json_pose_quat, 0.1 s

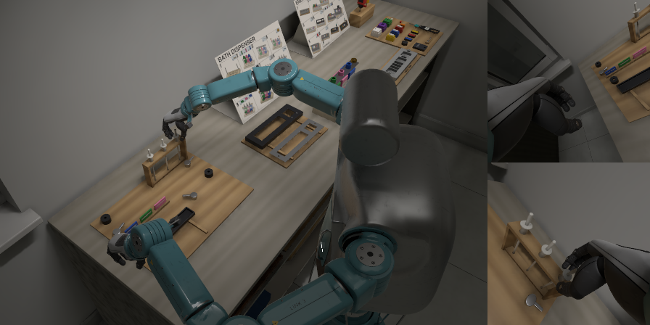R 703 -309 138, 0 0 -100, 98 -21 0, 28, tips 15 26 124, 24 69 125, 6 69 126. L 618 252 223, 0 0 -100, -98 20 0, 27, tips 16 -26 125, 24 -68 125, 6 -68 125. Base. Camera 229 719 1139, 15 -68 -72, -98 -22 1
{"right": {"position": [0.703, -0.309, 0.138], "rotation": [0.000, 0.779, 0.627, 0.000], "gripper": 0.028, "thumb": [0.015, 0.026, 0.124], "index": [0.024, 0.069, 0.125], "middle": [0.006, 0.069, 0.126]}, "left": {"position": [0.618, 0.252, 0.223], "rotation": [0.001, -0.632, 0.775, -0.001], "gripper": 0.027, "thumb": [0.016, -0.026, 0.125], "index": [0.024, -0.068, 0.125], "middle": [0.006, -0.068, 0.125]}, "base": [0.000, 0.000, 0.000]}

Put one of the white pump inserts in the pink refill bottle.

{"right": {"position": [0.703, -0.309, 0.139], "gripper": 0.023, "thumb": [0.015, 0.030, 0.125], "index": [0.024, 0.064, 0.125], "middle": [0.006, 0.063, 0.126]}, "left": {"gripper": 0.028, "thumb": [0.016, -0.025, 0.125]}}
